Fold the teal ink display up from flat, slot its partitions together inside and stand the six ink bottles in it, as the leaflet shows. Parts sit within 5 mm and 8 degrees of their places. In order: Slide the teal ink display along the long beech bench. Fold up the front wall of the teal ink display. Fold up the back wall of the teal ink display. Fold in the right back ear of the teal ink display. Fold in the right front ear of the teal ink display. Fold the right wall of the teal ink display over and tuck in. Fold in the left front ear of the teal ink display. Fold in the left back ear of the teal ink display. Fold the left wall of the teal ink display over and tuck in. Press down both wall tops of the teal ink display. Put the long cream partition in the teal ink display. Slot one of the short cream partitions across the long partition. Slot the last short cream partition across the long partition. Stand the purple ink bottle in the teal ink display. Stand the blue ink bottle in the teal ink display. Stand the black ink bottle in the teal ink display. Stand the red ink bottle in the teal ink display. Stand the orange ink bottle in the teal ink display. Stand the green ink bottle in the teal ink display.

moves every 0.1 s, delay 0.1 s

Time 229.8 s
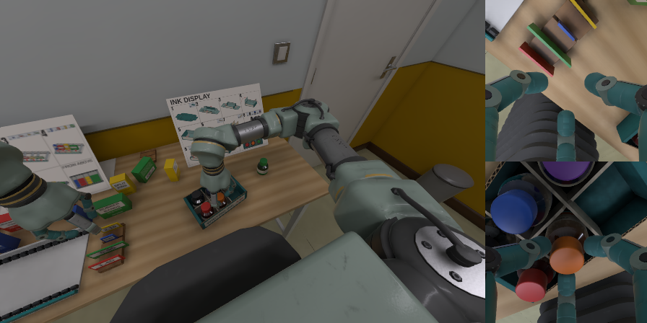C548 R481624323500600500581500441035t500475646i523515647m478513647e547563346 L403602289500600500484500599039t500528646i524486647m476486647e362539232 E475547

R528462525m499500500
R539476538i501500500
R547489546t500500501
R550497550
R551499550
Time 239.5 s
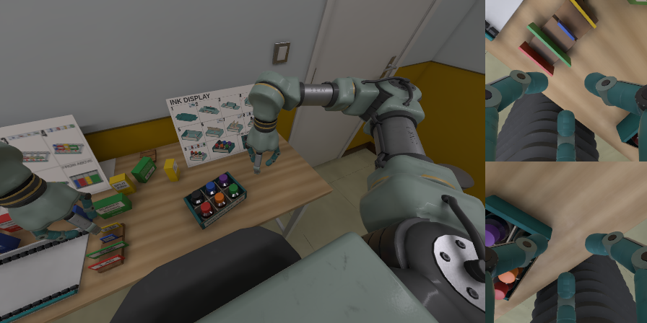C548 R518602341499600500565501424040t500472647i525514647m476514647e586547338 L403602289500600500484500599039t500528646i524486647m476486647e361539232 E475547

R503499501
hold
hold
hold
hold
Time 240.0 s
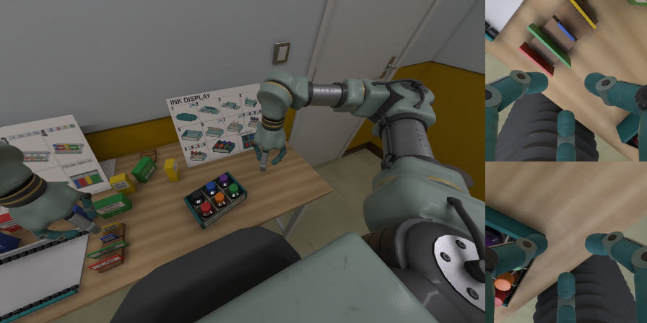C548 R521602342500600500563500423040t500472647i525514647m476514647e591548336 L403602289500600500484500599039t500528646i524486647m476486647e362539232 E475547

R501499498
R501499498
hold
hold
hold
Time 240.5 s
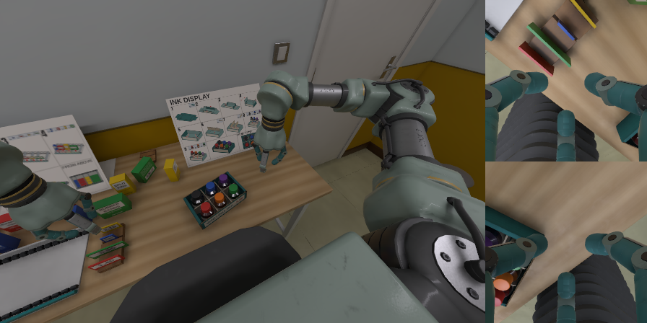C548 R521602342500600500563500423040t500472647i525514647m476514647e591548336 L403602289500600500484500599039t500528646i524486647m476486647e361539232 E475547

hold
hold
hold
hold
hold
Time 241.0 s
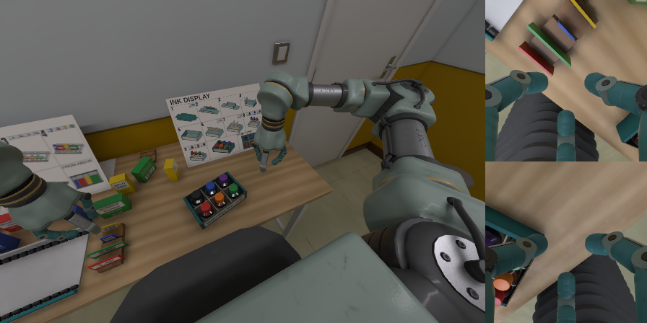C548 R521602342500600500563500423040t500472647i525514647m476514647e591548336 L403602289500600500484500599039t500528646i524486647m476486647e361539232 E475547

done
